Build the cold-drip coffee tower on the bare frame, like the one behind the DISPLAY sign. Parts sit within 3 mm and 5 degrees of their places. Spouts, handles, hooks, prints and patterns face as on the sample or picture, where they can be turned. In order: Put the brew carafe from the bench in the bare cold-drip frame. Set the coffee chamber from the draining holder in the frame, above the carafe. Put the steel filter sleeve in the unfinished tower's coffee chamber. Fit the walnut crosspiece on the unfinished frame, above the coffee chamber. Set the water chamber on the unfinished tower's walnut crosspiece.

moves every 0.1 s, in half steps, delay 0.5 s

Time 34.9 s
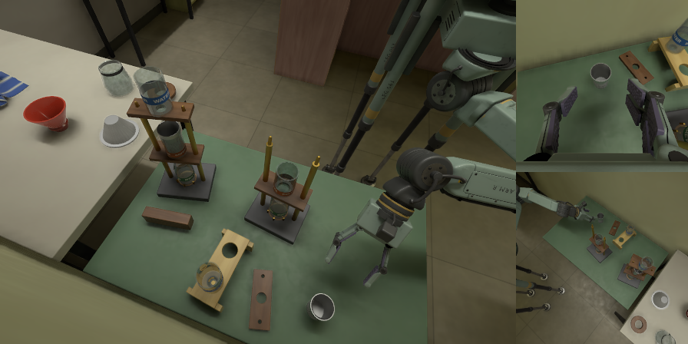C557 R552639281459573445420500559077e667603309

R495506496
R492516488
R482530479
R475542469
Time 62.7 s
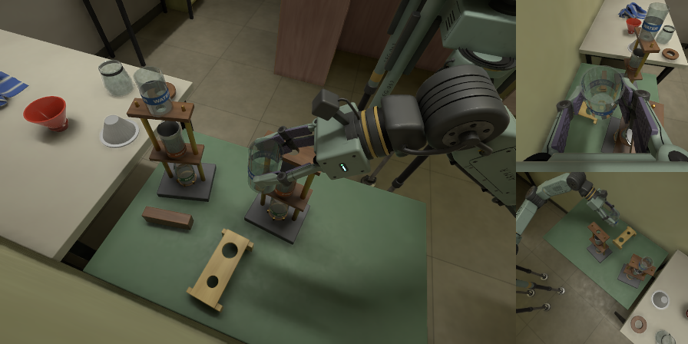C557 R506580310421560512515500599053e629595307

R510504512
R502502505
hold
hold
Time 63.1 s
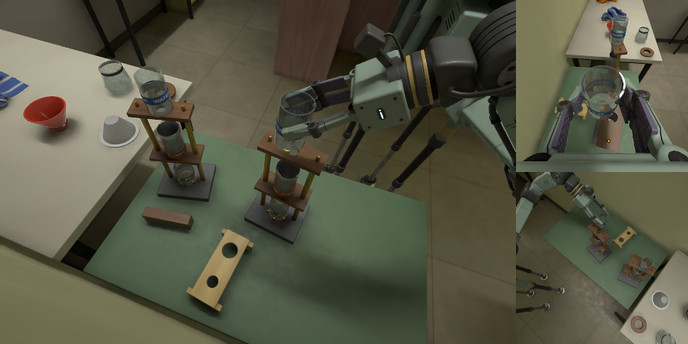C557 R517570324423560520525501597053e634591307

R500510500502500501500
R500522500503500499500
R501536498
R500544500e508534495
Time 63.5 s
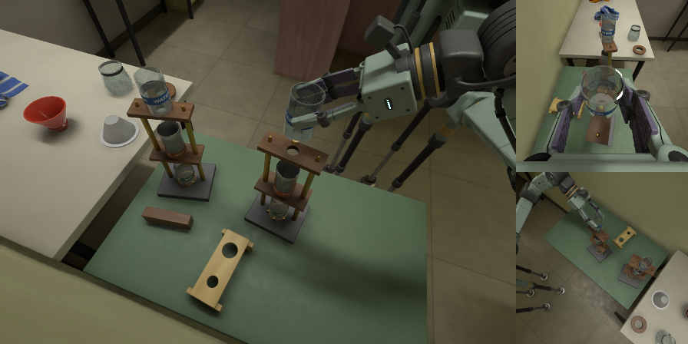C557 R520570328423560522528501596053e636592307

R502540501e504536495
R500532500e503526497
R500524500e507514498
R500520500
R501518498
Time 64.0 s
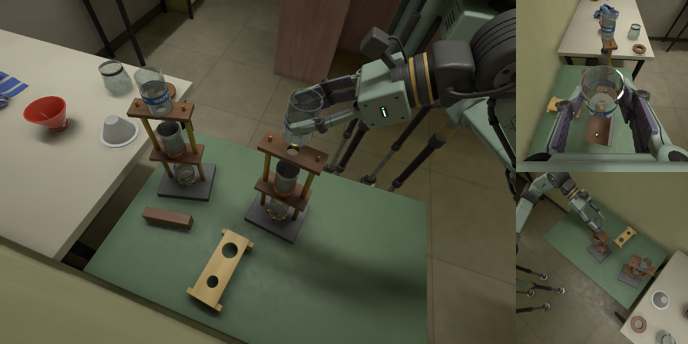C557 R520574328424560523528499596053e637595306

R501516498
hold
hold
R499502502500500500516
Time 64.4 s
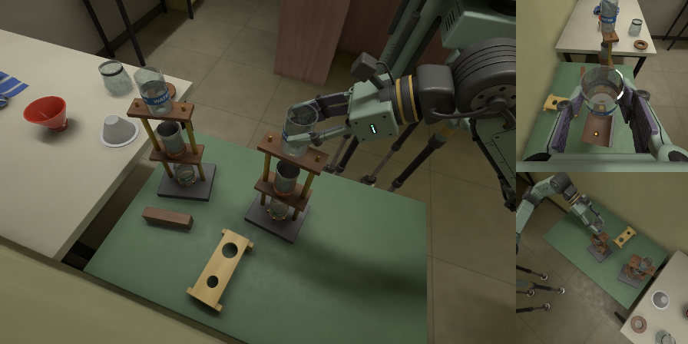C557 R520582328424560523528499596053e638601305

hold
hold
hold
hold
